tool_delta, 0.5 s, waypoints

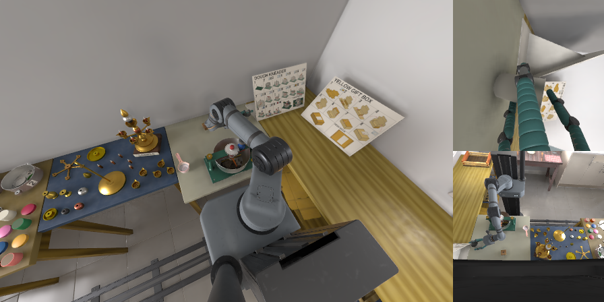R 148 761 762, 77 34 54, -23 -64 73, 85. Base. Head -22 58. Camera 822, 0 85 53, 100 0 0

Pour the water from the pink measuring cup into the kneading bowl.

R498501488500500500504 B500500500 E501499
